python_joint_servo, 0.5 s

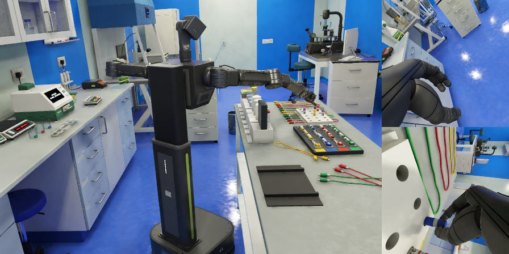R joints 84 34 -116 38 61 -18 -4, 756 -436 50, 36 -64 -68, 87 49 0, 2, tips 12 29 104, 13 50 105, 6 37 59, -8 33 53, -18 33 47. L joints 79 126 -87 133 57 -62 66, 281 533 134, 0 0 -100, -67 -74 0, 36, tips 13 -15 105, 20 -64 105, 6 -64 105, -8 -34 55, -18 -33 50. Torso joints 745. Base. Camera -1220 -1184 614, 69 64 -32, 66 -75 -6
right.servo_j([1.458, 0.588, -2.030, 0.663, 1.072, -0.308, -0.064])
right.gripper.move(0.002)
right.move_thumb(0.012, 0.029, 0.104)
right.move_index(0.013, 0.050, 0.105)
right.move_middle(0.006, 0.037, 0.059)
right.move_ring(-0.008, 0.033, 0.053)
right.move_little(-0.018, 0.033, 0.047)
left.servo_j([1.370, 2.201, -1.518, 2.324, 0.988, -1.084, 1.151])
left.gripper.move(0.036)
left.move_thumb(0.013, -0.015, 0.105)
left.move_index(0.020, -0.064, 0.105)
left.move_middle(0.006, -0.064, 0.105)
left.move_ring(-0.008, -0.034, 0.055)
left.move_little(-0.018, -0.033, 0.050)
torso.move(0.745)
base.move(0.000, 0.000, 0.000)

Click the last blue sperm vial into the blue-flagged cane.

right.servo_j([1.565, 0.689, -2.010, 0.851, 0.994, -0.420, 0.022])
right.gripper.move(0.000)
right.move_thumb(0.013, 0.037, 0.102)
right.move_index(0.014, 0.043, 0.103)
right.move_middle(0.006, 0.037, 0.054)
right.move_ring(-0.008, 0.033, 0.049)
right.move_little(-0.018, 0.034, 0.044)
left.servo_j([1.371, 2.204, -1.518, 2.326, 0.988, -1.083, 1.150])
